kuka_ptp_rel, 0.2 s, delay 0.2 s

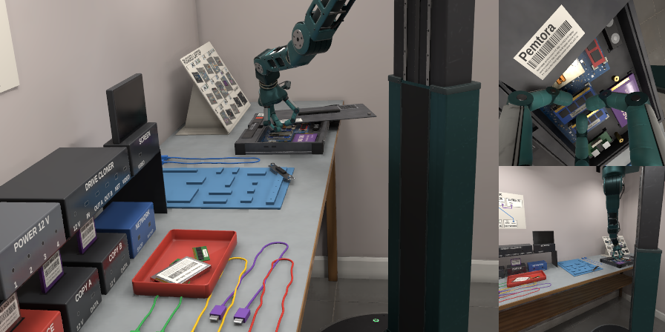R joints 86 37 39 -23 -48 -164, 52 -513 38, -24 16 -96, 11 98 13, 27, tips 0 -24 137, 13 8 132, -22 13 137. Torso joints 778. Base. Camera 999 1330 602, -38 -87 -31, -90 42 -6

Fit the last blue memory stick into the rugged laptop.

PTP_REL {A1 0.01, A2 0.18, A3 -0.89, A4 -0.31, A5 0.66, A6 0.45}
GRIP(11.5)
